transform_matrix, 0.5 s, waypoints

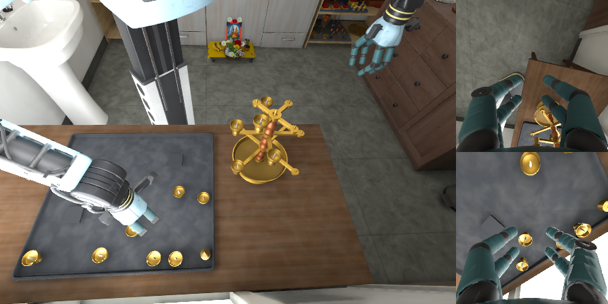R 375 -375 115, 0 0 -100, 99 14 0, 43, tips 19 -30 131, 19 30 131, -19 30 131, -19 -30 131. L 502 379 299, 0 0 -100, 88 -47 0, 32, tips 19 24 131, 19 -24 131, -19 -24 131, -19 24 131. Base. Camera 622 -321 686, -36 39 -85, 68 74 5
right matrix: -0.141 0.990 -0.004 0.375 0.990 0.141 0.003 -0.375 0.003 -0.004 -1.000 0.115; gripper: 0.043; thumb: 0.019 -0.030 0.131; index: 0.019 0.030 0.131; middle: -0.019 0.030 0.131; ring: -0.019 -0.030 0.131
left matrix: 0.468 0.884 0.003 0.502 0.884 -0.468 -0.004 0.379 -0.002 0.004 -1.000 0.299; gripper: 0.032; thumb: 0.019 0.024 0.131; index: 0.019 -0.024 0.131; middle: -0.019 -0.024 0.131; ring: -0.019 0.024 0.131
base: 0.000 0.000 0.000

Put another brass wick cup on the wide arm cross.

right matrix: -0.089 0.996 0.002 0.361 0.996 0.089 -0.002 -0.419 -0.002 0.002 -1.000 0.069; middle: -0.019 0.029 0.131
left matrix: 0.468 0.884 0.002 0.502 0.884 -0.468 -0.003 0.379 -0.002 0.003 -1.000 0.299; index: 0.019 -0.025 0.131; ring: -0.019 0.025 0.131
